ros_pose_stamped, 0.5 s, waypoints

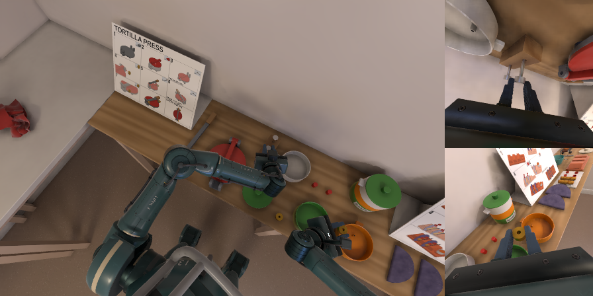R 420 -327 164, 57 -65 -51, -76 -66 0, 25. L 597 -15 94, 77 28 -57, -35 94 0, 21. Base. Camera 217 4 923, 33 16 -93, 47 -88 2
right_pose: {position: {x: 0.4203, y: -0.3266, z: 0.1640}, orientation: {x: 0.790, y: -0.362, z: 0.451, w: 0.204}}
right_gripper: {position: 0.0250}
left_pose: {position: {x: 0.5971, y: -0.0153, z: 0.0938}, orientation: {x: -0.158, y: 0.872, z: 0.080, w: 0.456}}
left_gripper: {position: 0.0207}
base: {forward: 0.0000, left: 0.0000, turn_left: 0.000}

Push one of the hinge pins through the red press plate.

right_pose: {position: {x: 0.4595, y: -0.2260, z: 0.1420}, orientation: {x: 0.848, y: -0.421, z: 0.312, w: 0.077}}
right_gripper: {position: 0.0000}
left_pose: {position: {x: 0.5937, y: 0.0090, z: 0.1514}, orientation: {x: -0.158, y: 0.872, z: 0.080, w: 0.456}}
left_gripper: {position: 0.0000}
base: {forward: 0.0001, left: 0.0001, turn_left: 0.000}
